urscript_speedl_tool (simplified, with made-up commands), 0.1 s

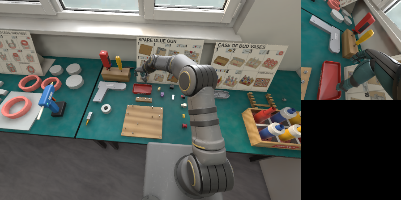R -60 646 573, 0 100 0, -74 0 67, 72, tips 13 -3 104, 18 82 106, 4 82 105. Base. Head 4 57. Camera 769, 0 84 54, 100 0 0

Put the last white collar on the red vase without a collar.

speedl(in_tool([0.264, 0.111, 0.029, -0.05, 0.04, -0.52]), a=5)
rq_move(28)
set_thumb([0.000, 0.000, 0.000])
set_index([0.000, 0.000, 0.000])
set_middle([0.000, 0.000, 0.000])
set_base([0.000, 0.000, 0.00])
set_head([0.00, 0.00])
